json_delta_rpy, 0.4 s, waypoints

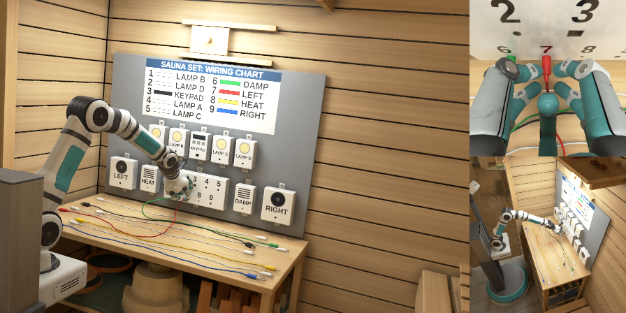R 766 -86 98, 67 0 -74, -60 -59 -54, 25, tips 0 -24 147, 24 -8 147, 10 13 147, 13 -17 93, -16 -5 146. Base. Camera -893 -927 609, 92 35 -17, 37 -92 11

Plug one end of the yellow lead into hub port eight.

{"arm": {"position": {"x": -68.2, "y": -44.7, "z": 32.1}, "rotation": {"roll": 2.9, "pitch": -5.7, "yaw": -9.1}, "thumb": {"thumb_x": 0.0, "thumb_y": -1.0, "thumb_z": 0.8}, "index": {"index_x": 0.2, "index_y": 0.2, "index_z": 0.3}, "middle": {"middle_x": 0.3, "middle_y": 0.3, "middle_z": -0.3}, "ring": {"ring_x": 0.0, "ring_y": 0.0, "ring_z": 0.4}, "little": {"little_x": 0.2, "little_y": -0.1, "little_z": 0.0}}, "base": {"forward": 0.2, "left": 0.0, "turn_left": 0.0}}
